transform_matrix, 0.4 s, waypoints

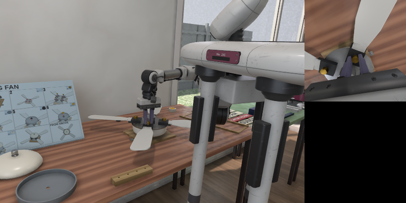R 467 219 107, -1 0 -100, -7 100 0, 20. Base. Camera -510 637 490, 88 -39 -25, -40 -92 4
matrix: -0.997 -0.074 -0.007 0.467 -0.074 0.997 0.001 0.219 0.007 0.001 -1.000 0.107; gripper: 0.020
base: 0.000 0.000 0.000

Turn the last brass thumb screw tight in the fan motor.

matrix: -0.839 0.544 0.000 0.468 0.544 0.839 0.000 0.220 0.000 0.000 -1.000 0.107; gripper: 0.035
